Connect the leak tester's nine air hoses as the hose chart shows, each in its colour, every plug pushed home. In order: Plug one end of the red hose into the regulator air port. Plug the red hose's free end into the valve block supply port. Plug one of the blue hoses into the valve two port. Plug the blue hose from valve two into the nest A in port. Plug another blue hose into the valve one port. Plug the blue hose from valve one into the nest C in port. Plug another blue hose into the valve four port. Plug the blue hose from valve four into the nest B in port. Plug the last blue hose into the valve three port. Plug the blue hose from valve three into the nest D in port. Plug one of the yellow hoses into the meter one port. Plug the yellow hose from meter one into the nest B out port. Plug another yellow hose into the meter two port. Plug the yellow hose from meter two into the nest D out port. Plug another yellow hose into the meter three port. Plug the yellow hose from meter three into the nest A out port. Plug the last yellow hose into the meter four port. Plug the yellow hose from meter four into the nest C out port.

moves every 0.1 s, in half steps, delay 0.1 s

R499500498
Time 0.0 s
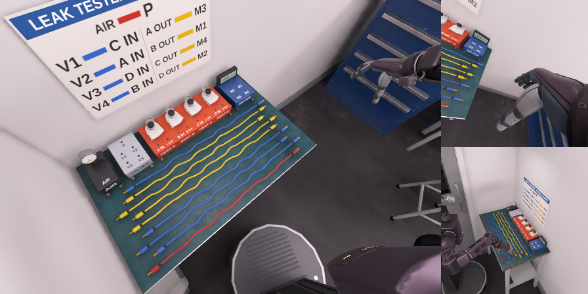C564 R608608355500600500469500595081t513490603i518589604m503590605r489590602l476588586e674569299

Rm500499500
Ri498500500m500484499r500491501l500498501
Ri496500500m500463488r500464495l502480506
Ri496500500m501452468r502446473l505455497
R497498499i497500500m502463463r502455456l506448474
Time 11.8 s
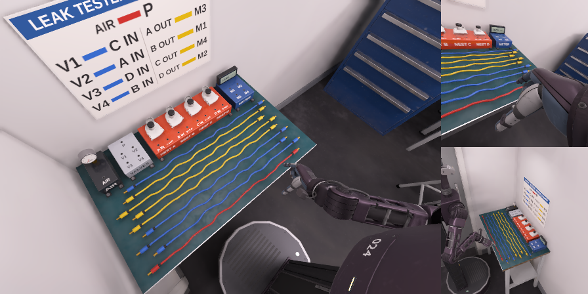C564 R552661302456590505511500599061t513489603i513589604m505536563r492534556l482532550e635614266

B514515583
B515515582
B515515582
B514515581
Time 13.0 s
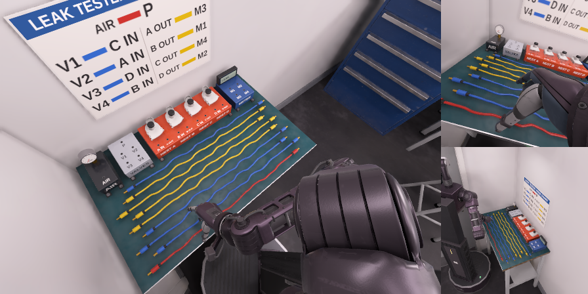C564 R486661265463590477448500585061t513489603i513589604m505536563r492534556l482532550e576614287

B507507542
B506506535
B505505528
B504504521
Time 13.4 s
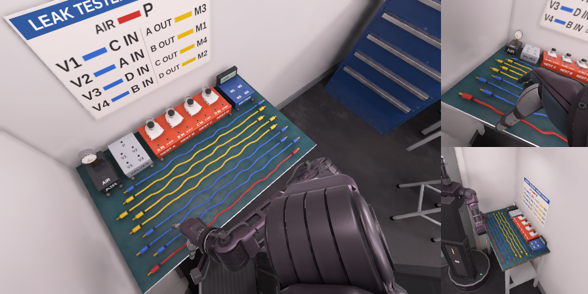C564 R477661253466590472437500578061t513489603i513589604m505536563r492534556l482532550e561614287

B503502513
B501501506
hold
hold
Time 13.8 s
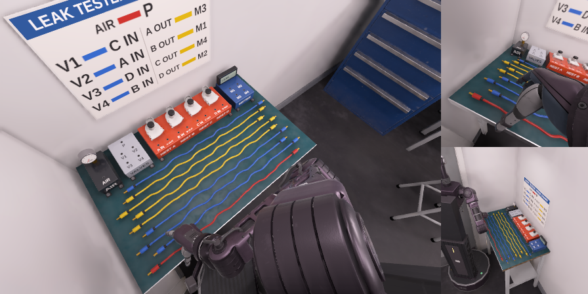C564 R475661251467590471435500576061t513489603i513589604m505536563r492534556l482532550e559614286

hold
hold
R483512486t500504501i500496501
R469526475t500509499i499490498
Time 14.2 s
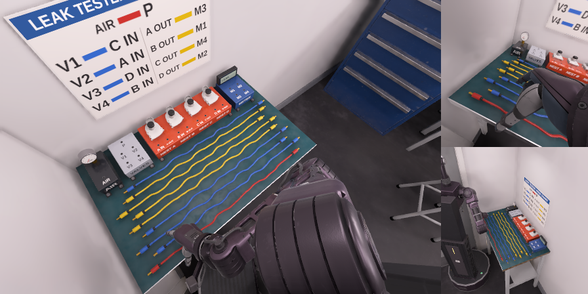C564 R474661250466590471435500576060t513490603i513588604m505536563r492534556l482532550e558615285

R457538465t500511497i500488495
R450542459t500513490i500486487
R455538464500502500500t500512487i500489488
R468528473t500512490i500490492
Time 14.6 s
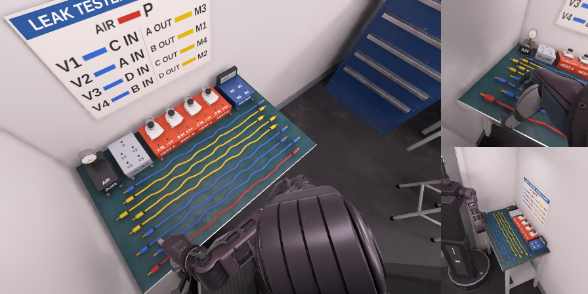C564 R465670243466590472436500577035t513506596i513570594m505536563r492534556l482532550e550623276

R484516483t501511494i501490497
Rt501511498i502488500
R497500499i501496500
Rt500506499i501496499m500500498r500500499l500501499e494500507
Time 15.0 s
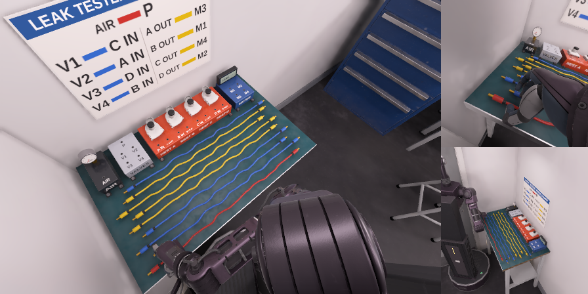C564 R463672241466590472436500577018t514517591i514559591m505536563r492534556l482532550e548625273

Rt500499500i500497500m500500499r500500499l500501500
Rt500503500i500497500
Rt500506498i501488496m500500499r500500499l500500499
Rt500502500i500499500m500500501r500500501l500499500
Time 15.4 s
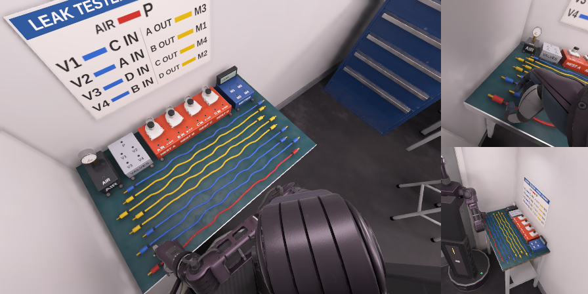C564 R463672241466590472436500577011t514522590i515554591m505536562r492534555l482533550e548625274

R498502495t500502499i500497499r500500501
R486518484t500499501i499505502r500500501l500500501
R476534476
R476546476
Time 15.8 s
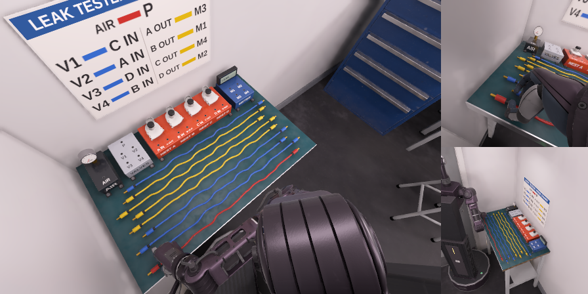C564 R461674239466590472436500577009t514524590i515553591m505536563r492534556l482533550e547625273

R483546482
R491528491
hold
R500502500
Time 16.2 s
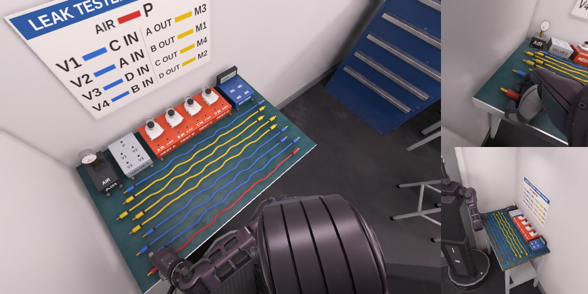C564 R458681236466590472436500577010t514523590i514555591m505536562r492534556l482533550e543628268

R499502498501500497500m500501500
R499502498
R499502498500500500500
hold
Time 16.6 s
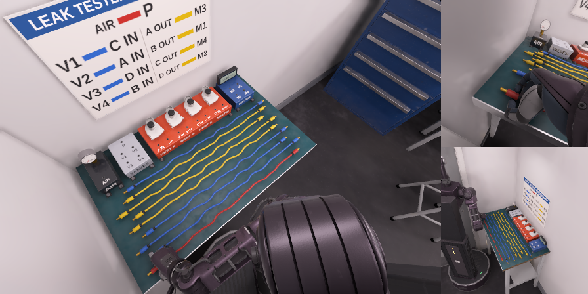C564 R458681236467590472436500577010t514523590i514555591m505537562r492534556l482533550e542628268

Rt500500501
Rt500505500i500496500
hold
R499504498i500495500
